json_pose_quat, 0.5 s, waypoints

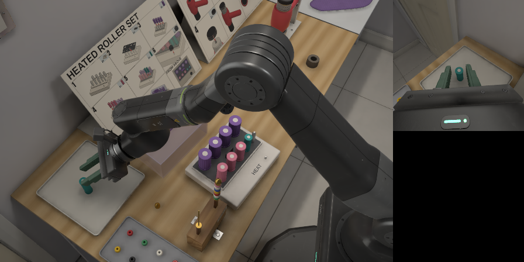R 776 17 94, 71 41 -58, 50 -87 0, 33. Base. Camera 382 358 943, 15 -53 -83, -96 -27 0
{"arm": {"position": [0.776, 0.017, 0.094], "rotation": [0.118, -0.859, -0.229, -0.442], "gripper": 0.033}, "base": [0.000, 0.000, 0.000]}

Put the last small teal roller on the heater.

{"arm": {"position": [0.788, 0.024, 0.061]}}
